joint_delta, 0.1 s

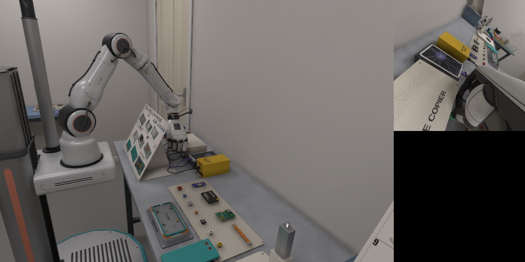R joints -19 28 111 -50 68 117, 543 66 31, 1 13 -99, -9 -99 -13, 0, tips 24 53 154, 26 80 157, 9 64 89, -14 61 80, -31 60 72. Torso joints 490. Base. Camera 96 -1029 590, 42 84 -33, 90 -44 4

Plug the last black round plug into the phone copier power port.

R502510483503514500501t504522489i505478486m500499500r500500500l500500500
